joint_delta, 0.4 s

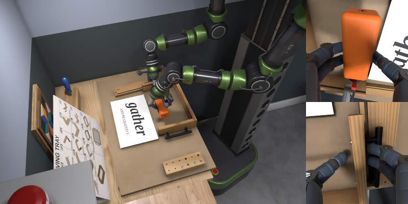R joints 20 -12 99 35 -90 85, 380 -277 912, -2 -8 -100, -27 -96 9, 32, tips 0 -25 146, 12 24 146, -12 24 146. L joints -39 7 89 -9 -62 -153, 452 -88 972, -13 -8 -99, 95 -28 -10, 35, tips 0 28 145, 12 -25 145, -12 -25 145. Torso joints 827. Base. Camera 893 571 1951, -33 -55 -77, -84 54 -3

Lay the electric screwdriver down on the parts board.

R491492591503437555501t500500500i500501500m500501500 L521515505480478527485t500462482i500527490m500529488 B500500500
